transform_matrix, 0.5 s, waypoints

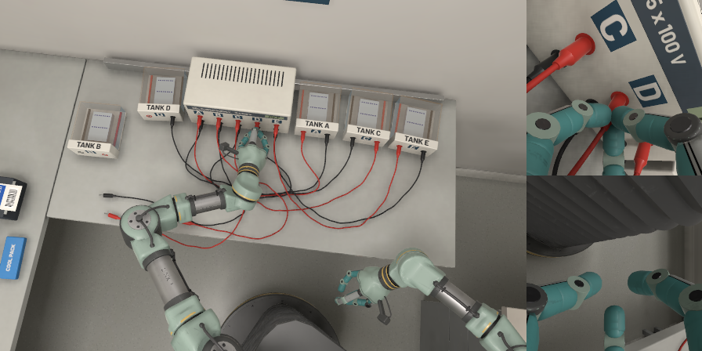R 332 33 86, -58 28 -76, 4 95 32, 25, tips 0 -20 147, 18 11 147, -18 10 146. L 581 513 77, 80 43 -41, 36 20 91, 2, tips 0 6 144, 9 -6 144, -9 -6 144. Base. Camera 239 238 1242, 20 15 -97, 58 -81 0
right matrix: -0.814 0.035 -0.580 0.332 -0.161 0.945 0.283 0.033 0.558 0.324 -0.764 0.086; gripper: 0.025; thumb: 0.000 -0.020 0.147; index: 0.018 0.011 0.147; middle: -0.018 0.010 0.146
left matrix: -0.478 0.360 0.801 0.581 0.878 0.203 0.433 0.513 -0.007 0.910 -0.414 0.077; gripper: 0.002; thumb: 0.000 0.006 0.144; index: 0.009 -0.006 0.144; middle: -0.009 -0.006 0.144
base: 0.000 0.000 0.000

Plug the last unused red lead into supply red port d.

right matrix: -0.825 -0.037 -0.564 0.336 -0.216 0.943 0.255 0.032 0.522 0.332 -0.786 0.086; gripper: 0.026; index: 0.019 0.011 0.147; middle: -0.018 0.010 0.147
left matrix: -0.471 0.382 0.796 0.569 0.882 0.213 0.420 0.502 -0.010 0.899 -0.437 0.087; gripper: 0.026; thumb: 0.000 0.021 0.146; index: 0.018 -0.010 0.147; middle: -0.017 -0.010 0.146
base: 0.000 0.000 -0.001
